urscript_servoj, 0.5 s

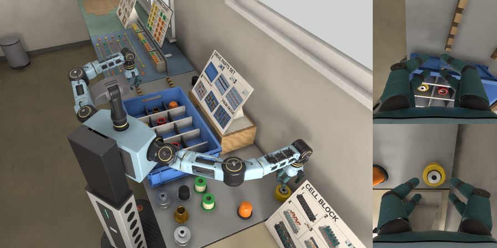R joints 126 84 -124 51 92 -94 1, 354 -702 131, -1 1 -100, 81 -58 -1, 57, tips 19 -37 131, 19 36 131, -19 37 131, -19 -37 131. L joints 111 60 -102 87 -80 96 2, 507 343 190, 0 0 -100, 90 -43 0, 19, tips 19 17 131, 19 -18 131, -19 -17 131, -19 18 131. Torso joints 630. Base. Camera -534 -709 1241, 61 39 -69, 52 -85 -1
servoj([2.2004, 1.4728, -2.1708, 0.8846, 1.6008, -1.6349, 0.0145]) # right
rq_move(125) # right
set_thumb([0.019, -0.037, 0.131]) # right
set_index([0.019, 0.036, 0.131]) # right
set_middle([-0.019, 0.037, 0.131]) # right
set_ring([-0.019, -0.037, 0.131]) # right
servoj([1.9358, 1.0386, -1.7800, 1.5271, -1.3924, 1.6839, 0.0377]) # left
rq_move(212) # left
set_thumb([0.019, 0.017, 0.131]) # left
set_index([0.019, -0.018, 0.131]) # left
set_middle([-0.019, -0.017, 0.131]) # left
set_ring([-0.019, 0.018, 0.131]) # left
set_torso([0.630])
set_base([0.000, 0.000, 0.0000])

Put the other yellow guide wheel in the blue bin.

servoj([2.1098, 1.4912, -2.1915, 0.9049, 1.6561, -1.5294, 0.0187]) # right
set_index([0.019, 0.037, 0.131]) # right
set_ring([-0.019, -0.038, 0.131]) # right
set_base([0.000, 0.000, 0.0003])
